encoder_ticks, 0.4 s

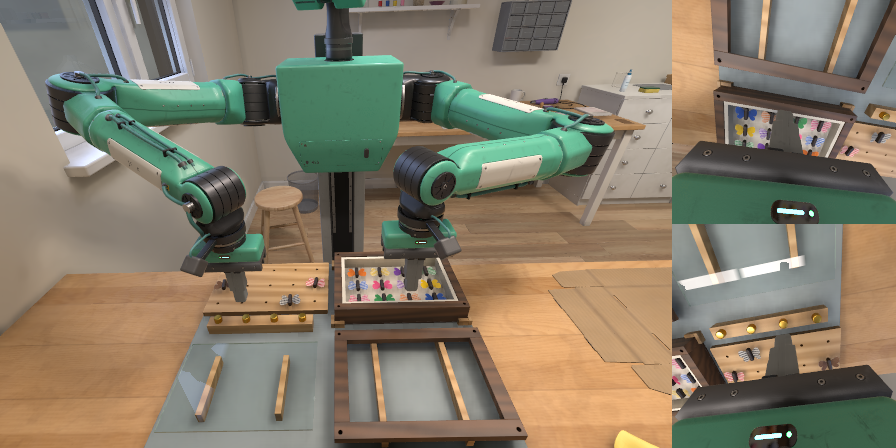R joints 104 39 -112 101 98 -75 58, 591 -195 106, -1 0 -100, 1 -100 0, 0. L joints 85 32 -84 98 -94 94 -114, 595 119 130, 0 0 -100, 1 -100 0, 0. Torso joints 584. Base. Camera 1024 -4 528, -85 -2 -53, 0 100 -3
3226,2496,770,3197,3165,1198,2709,0,3017,2415,1091,3162,980,3116,752,0,584,0,0,2048

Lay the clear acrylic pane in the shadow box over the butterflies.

3219,2545,765,3092,3176,1181,2558,0,3016,2258,1081,3012,963,3103,760,0,583,0,0,2048
